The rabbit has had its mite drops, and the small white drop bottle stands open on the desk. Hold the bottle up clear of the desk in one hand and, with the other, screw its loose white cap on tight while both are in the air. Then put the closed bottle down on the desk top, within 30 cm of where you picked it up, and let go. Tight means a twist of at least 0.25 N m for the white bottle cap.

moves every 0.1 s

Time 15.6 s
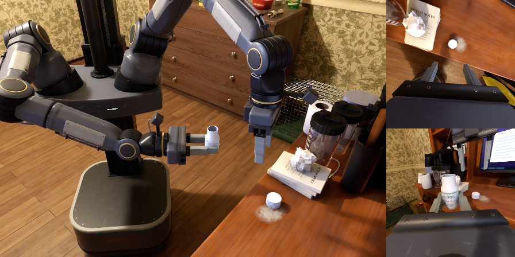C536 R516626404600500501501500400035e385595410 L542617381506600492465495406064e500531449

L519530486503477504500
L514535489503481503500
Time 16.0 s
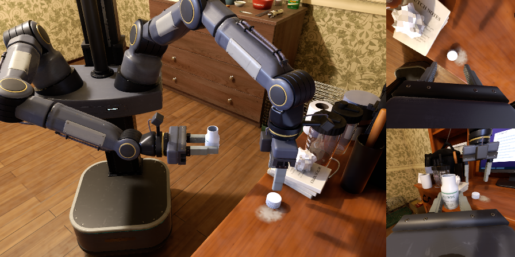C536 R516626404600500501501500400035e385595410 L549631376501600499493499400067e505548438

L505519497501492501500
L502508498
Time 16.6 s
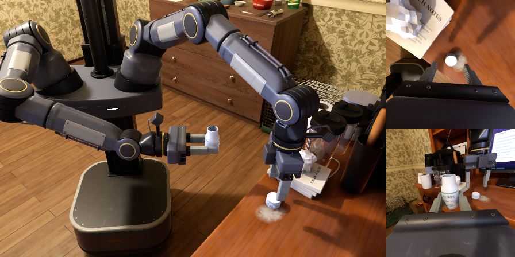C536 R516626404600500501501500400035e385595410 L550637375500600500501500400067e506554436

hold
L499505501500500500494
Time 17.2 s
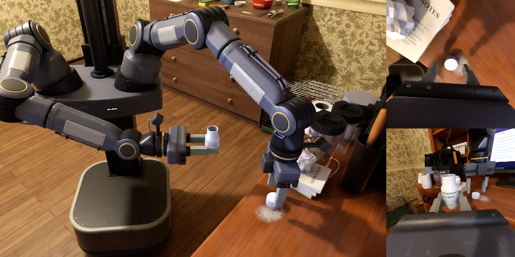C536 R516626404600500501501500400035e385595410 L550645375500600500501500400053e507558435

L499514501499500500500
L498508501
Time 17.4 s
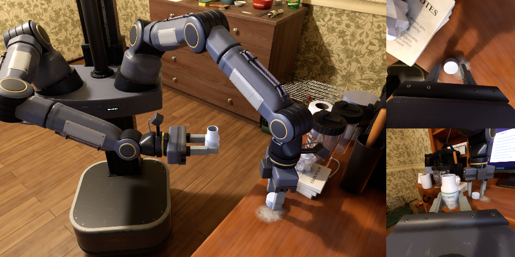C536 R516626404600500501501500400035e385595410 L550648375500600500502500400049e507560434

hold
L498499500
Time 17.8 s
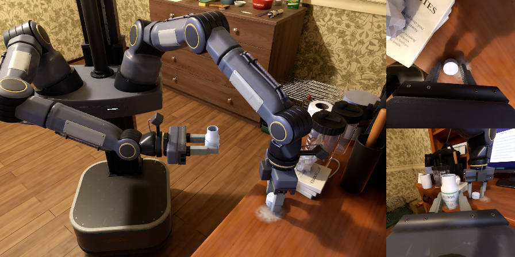C536 R516626404600500501501500400035e385595410 L550649375500600500501500400049e507560434

L499499501500500500460
L499498501500500500460
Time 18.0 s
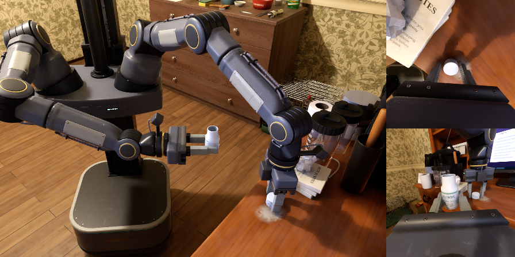C536 R516626404600500501501500400035e385595410 L550649375500600500501500400042e507560434

L499499501500500500460
L499499501500500500490
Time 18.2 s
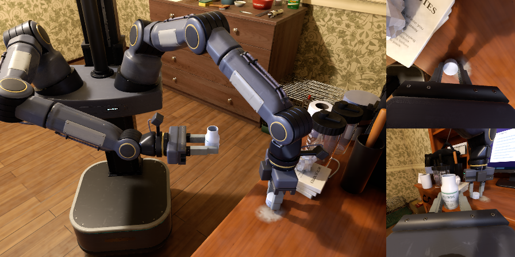C536 R516626404600500501501500400035e385595410 L550649375500600500501500400034e507560434

L499499501500500500490
L499499501500500500490
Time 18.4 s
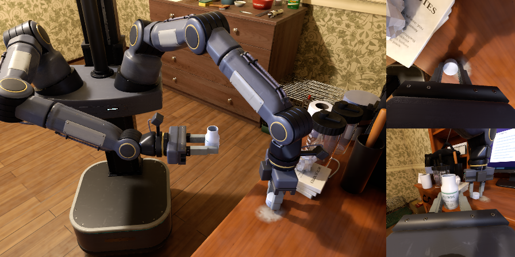C536 R516626404600500501501500400035e385595410 L550649375500600500501500400034e507560434

hold
hold
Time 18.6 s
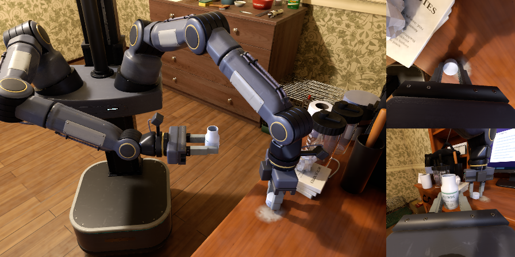C536 R516626404600500501501500400035e385595410 L550649375500600500501500400034e507560434

hold
hold
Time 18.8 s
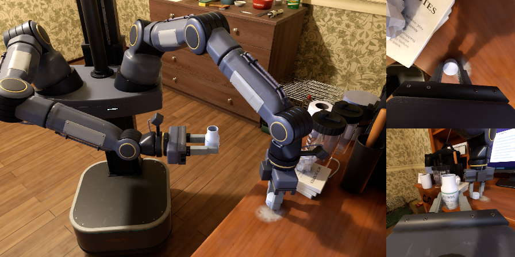C536 R516626404600500501501500400035e385595410 L550649375500600500501500400034e507560434

L497487503500498499500
L493475505500494499500
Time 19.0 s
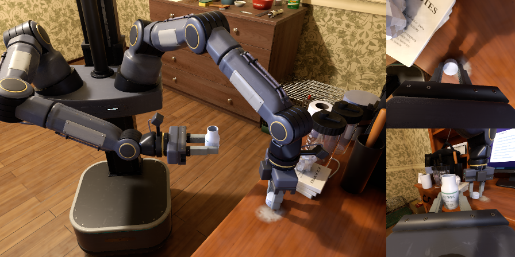C536 R516626404600500501501500400035e385595410 L550648375500600500503500400034e507559434

L486464510500484500500
L479458517500474500500
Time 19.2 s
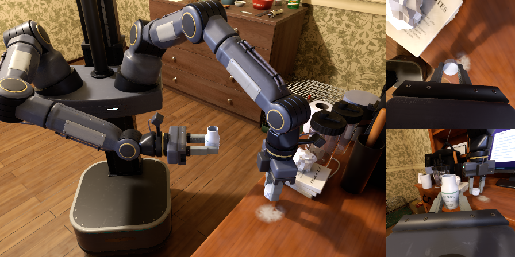C536 R516626404600500501501500400035e385595410 L547641377500600500513500401034e504551436

L473455521500467500500
L469454524500463501500
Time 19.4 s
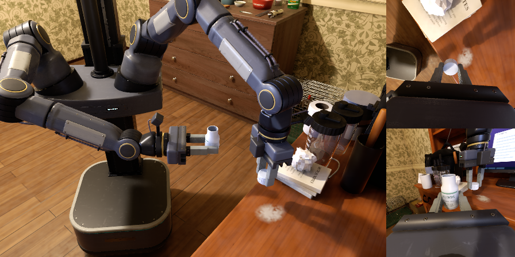C536 R516626404600500501501500400035e385595410 L542631381501600499536499407034e499540440

L468455525500460501500
L468456525501460500500
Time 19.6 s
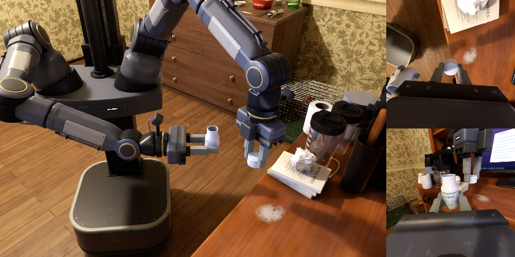C536 R516626404600500501501500400035e385595410 L535622386500600499561499421034e494530445

L467459525501460500500
L465465526500459500500
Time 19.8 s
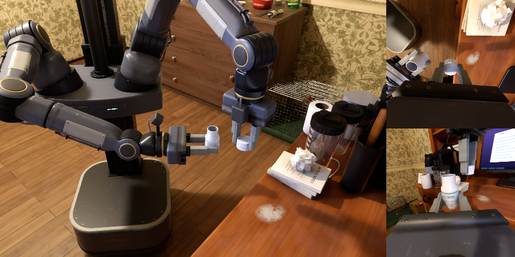C536 R516626404600500501501500400035e385595410 L528613391501600500582499442034e487522451

L466480526500460501500
L467494525501463501500
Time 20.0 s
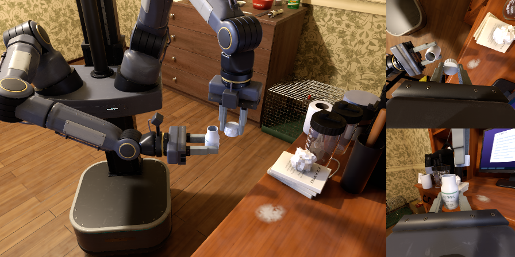C536 R516626404600500501501500400035e385595410 L521608396500600499595499469034e482516457

L471502521501469500500
L477504517500476500500
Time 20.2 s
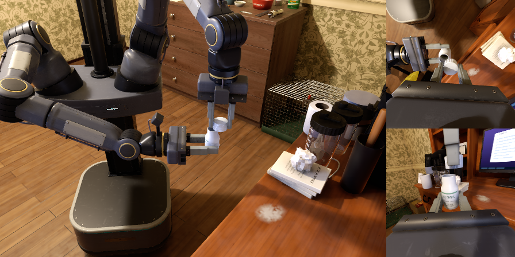C536 R516626404600500501501500400035e385595410 L515609401500600500600500493034e478513460

L487503510500486500500
L494501505
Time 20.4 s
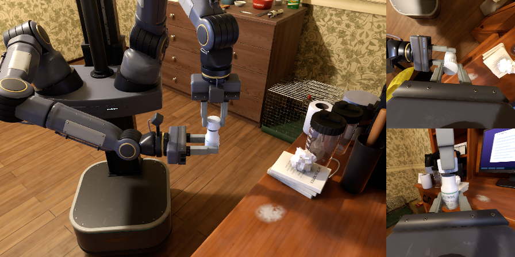C536 R516626404600500501501500400035e385595410 L512610403500600500600500505034e476512462

hold
L499499501500500500500
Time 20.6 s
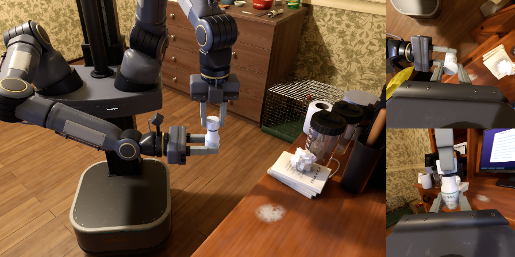C536 R516626404600500501501500400035e385595410 L512610404500600500600500505034e476512462

hold
hold
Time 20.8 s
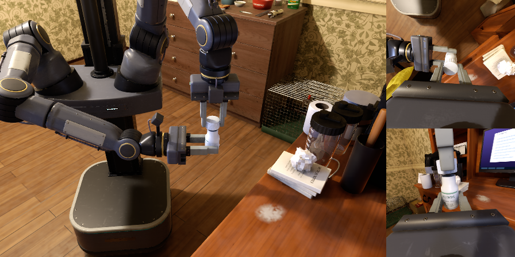C536 R516626404600500501501500400035e385595410 L512610403500600500600500506034e476512462

L499502501
L500506500
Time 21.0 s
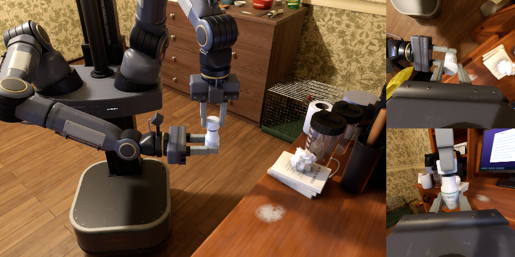C536 R516626404600500501501500400035e385595410 L512610403500600500600500505034e476512462

L500508500
L499507501
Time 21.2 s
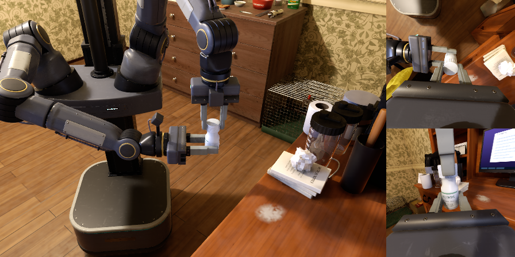C536 R516626404600500501501500400035e385595410 L512612403500600500600500505034e476513460

L498507501
L499507501500502500500
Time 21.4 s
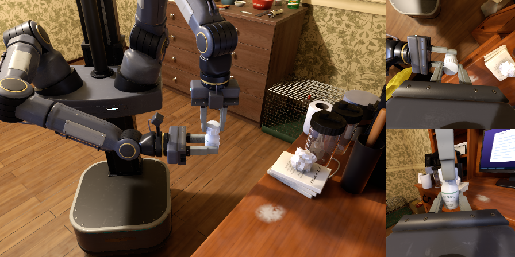C536 R516626404600500501501500400035e385595410 L512614403500600500600500505034e476513460

R499499501500499500500 L499504501500511500500
R499499501500498500500 L499501501500522500500
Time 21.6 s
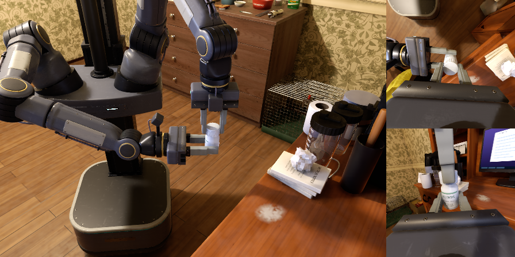C536 R516626404600501501501500400035e385595410 L512615403500600500600500503034e477513459

R499497502500497499500 L498500501499536500500
R499497502500496499500 L499499501500546500500
